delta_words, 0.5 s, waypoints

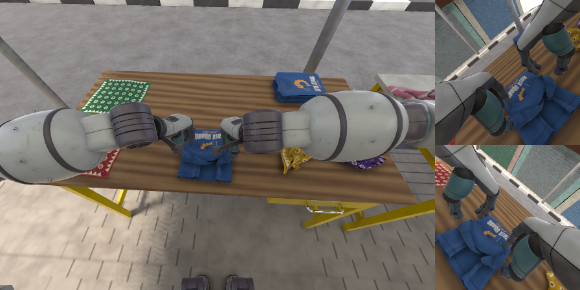R 44 501 327, 0 100 0, -25 0 97, 39, tips 21 28 153, 30 88 154, 6 88 154. L -116 499 337, -1 100 1, -35 0 -94, 38, tips 21 -29 153, 30 -87 155, 6 -87 155. Base. Head 0 56. Camera 1407, 0 83 56, 100 0 0

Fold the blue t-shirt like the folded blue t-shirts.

R right 9 down 4 away 50 ccw 34 open 9t500495500i500504500m500504500 L away 52 ccw 8 open 10t500505500i500495500m500495500 B500500500
